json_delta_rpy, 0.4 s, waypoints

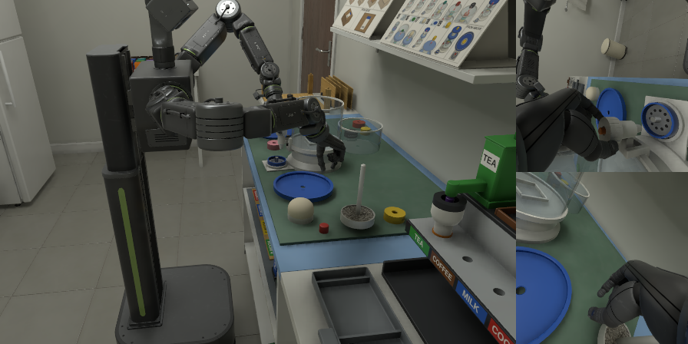R 502 -257 130, 0 0 -100, 95 32 0, 9, tips 13 24 105, 13 55 105, 6 36 62, -8 34 55, -18 34 49. L 418 25 148, 43 -20 -88, 44 90 1, 20, tips 13 -16 104, 12 -60 105, 5 -37 53, -8 -34 48, -18 -35 43. Base. Camera 173 -1239 603, 12 89 -43, 99 -13 -1

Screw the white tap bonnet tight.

{"right": {"position": {"x": -0.1, "y": 0.3, "z": 0.1}, "rotation": {"roll": -0.1, "pitch": -0.2, "yaw": 0.0}, "grip": 0.12, "thumb": {"thumb_x": 0.0, "thumb_y": -0.6, "thumb_z": 0.0}, "index": {"index_x": -0.1, "index_y": -0.2, "index_z": -0.1}, "middle": {"middle_x": -0.1, "middle_y": 0.2, "middle_z": -0.8}, "ring": {"ring_x": 0.0, "ring_y": 0.0, "ring_z": -0.1}, "little": {"little_x": 0.2, "little_y": 0.0, "little_z": 0.1}}, "left": {"position": {"x": 1.6, "y": 1.6, "z": -0.1}, "rotation": {"roll": -0.3, "pitch": 0.1, "yaw": -29.2}, "grip": 0.26, "thumb": {"thumb_x": -0.8, "thumb_y": 0.8, "thumb_z": 0.1}, "index": {"index_x": -0.3, "index_y": -1.7, "index_z": 0.3}, "middle": {"middle_x": 0.0, "middle_y": 0.1, "middle_z": 0.0}, "ring": {"ring_x": -0.1, "ring_y": 0.1, "ring_z": 0.0}, "little": {"little_x": 0.0, "little_y": 0.0, "little_z": 1.0}}, "base": {"forward": -0.5, "left": -0.2, "turn_left": 0.0}}
